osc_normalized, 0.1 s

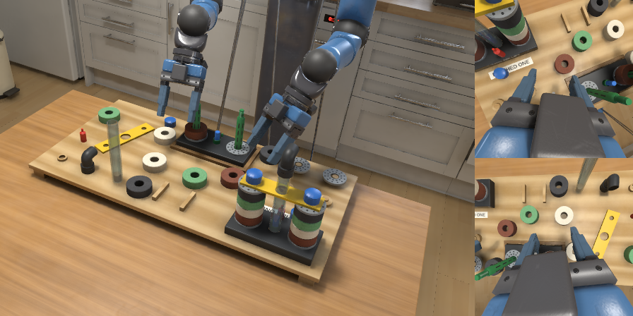R 491 -82 153, 53 9 -84, 17 -98 0, 65. L 488 144 130, 49 -30 -82, -53 -85 0, 68. Base. Camera 1306 383 741, -75 -27 -60, -40 91 8

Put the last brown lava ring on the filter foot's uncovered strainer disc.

[0.109, -0.032, -0.057, -0.009, 0.041, 0.002, -0.38, 0.052, -0.093, -0.053, -0.012, -0.015, 0.011, -0.44, 0.000, 0.000, 0.000]
